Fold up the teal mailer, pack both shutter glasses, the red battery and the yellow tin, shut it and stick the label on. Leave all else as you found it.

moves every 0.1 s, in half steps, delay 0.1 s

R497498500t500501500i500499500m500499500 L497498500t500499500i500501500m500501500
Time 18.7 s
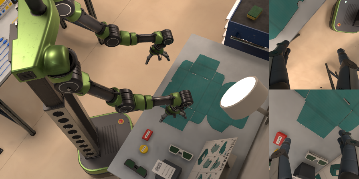C560 R507937446500600500598500518126t500425646i512574647m488574647e445850433 L486937553500600500402500482126t500575645i512426647m488426647e424851541

R491500498504496488500t500509500i500491500m500491500 L491500498500504487500t500491500i500509500m500509500
R481500498512492469500t500512500i500488500m500488500 L482500493502510466500t500488500i500512500m500512500
R470500496518484458500t500511500i500489500m500489500 L470500489499516453500t500489500i500511500m500511500
R458496495519478464500t500510499i500490499m500490499 L458496485496524461500t500489500i500511500m500511500
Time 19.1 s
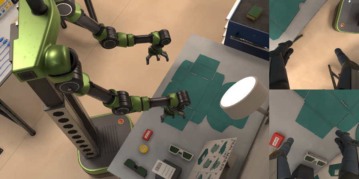C560 R506938446513599505597486522109t500436646i512562647m488562647e433856431 L485938552514599500402514486109t500564646i512438647m488438647e411857539

R451496494517470478500t500511500i500489500m500489500 L453496483493532474500t500489500i500511500m500511500
R447500493517462485500t500511500i500489500m500489500 L448500482491540480500t500489500i500511500m500511500
R443504495518454484500t500512500i500488500m500488500 L443504478489548478500t500489500i500511500m500511500
R428506494519442479500t500511500i500489500m500489500 L433506475489558476500t500489500i500511500m500511500
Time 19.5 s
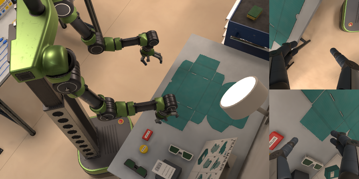C560 R497938445522596520588472539083t500449646i512549647m488549647e417861427 L476938549528595489404529506084t500551646i512450647m488450647e395861536

R414504493520432478500t500511500i500489500m500489500 L420504469490568474500t500489500i500511500m500511500
R403502489517424478500t500505500i500496500m500496500 L412502466492576475500t500496500i500503500m500503500
R402502491513422480500t500501500 L411500464495580478500i500501500m500501500
R407502492508420483500t500504499i500497499m500497499 L415502465497580482500t500497500i500503500m500503500
